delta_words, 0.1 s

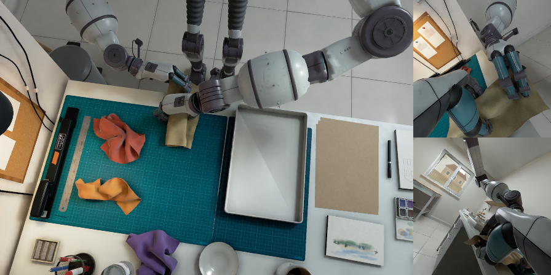R -75 1021 501, 64 73 -25, 66 -68 -31, 15, tips 22 41 153, 30 75 154, 6 77 154. L -91 1013 392, -2 100 -1, 100 2 -7, 68, tips 21 -14 153, 30 -102 154, 6 -103 154. Base. Camera 1038, 1 96 29, 100 -1 0

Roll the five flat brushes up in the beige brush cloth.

R left 1 up 5 tipaway 2 ccw 1 tipleft 1 close 1t500500500i500500500m500500500 L right 0 open 1t500500500m500500500 B500500500
